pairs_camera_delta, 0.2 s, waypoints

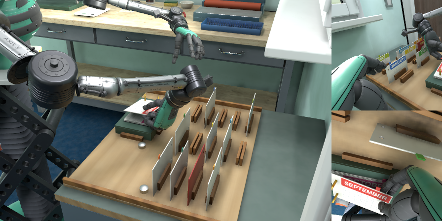R -55 5 961, -74 -9 67, 10 96 25, 10, tips 15 34 124, 24 59 125, 7 58 125, -10 42 57, -22 41 52. L 66 -193 1177, -10 99 -12, -58 4 81, 96, tips 15 12 123, 21 -106 124, 4 -106 125, -13 -107 122, -28 -104 102. Base. Camera 580, 0 -86 -52

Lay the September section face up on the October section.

R: grip=+5 thumb thumb_x=+0 thumb_y=-2 thumb_z=+0 index index_x=+0 index_y=+2 index_z=+0 middle middle_x=+0 middle_y=+3 middle_z=+0 ring ring_x=+0 ring_y=-2 ring_z=+5 little little_x=+1 little_y=-2 little_z=+5 | L: position x=+0 y=+0 z=+0
